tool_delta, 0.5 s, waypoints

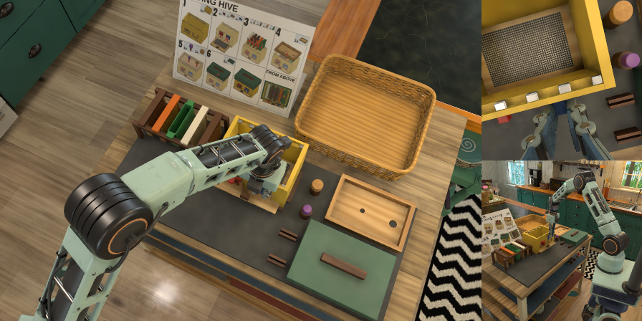R 50 994 375, 2 100 4, 90 0 -43, 15. Base. Camera 1131, 0 91 42, 100 0 0

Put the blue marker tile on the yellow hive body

R500500510500497500485 B500500500
